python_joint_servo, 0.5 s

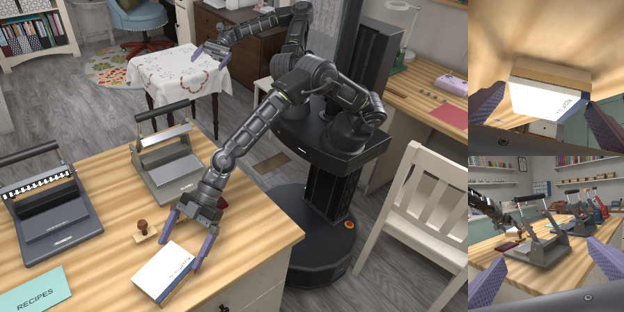R joints -19 -58 -74 127 21 63 64, 313 -398 203, 81 58 -7, 58 -80 14, 110. L joints -27 52 -35 78 -40 16 59, 783 228 49, 69 24 -68, -32 95 0, 110. Torso joints 526. Camera 946 707 798, -43 -62 -65, -82 57 0
right.servo_j([-0.335, -1.011, -1.295, 2.216, 0.374, 1.100, 1.112])
right.gripper.move(0.110)
left.servo_j([-0.465, 0.910, -0.617, 1.369, -0.702, 0.286, 1.035])
left.gripper.move(0.110)
torso.move(0.526)

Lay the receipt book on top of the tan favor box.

left.servo_j([-0.567, 0.736, -0.629, 1.473, -0.712, 0.380, 0.993])
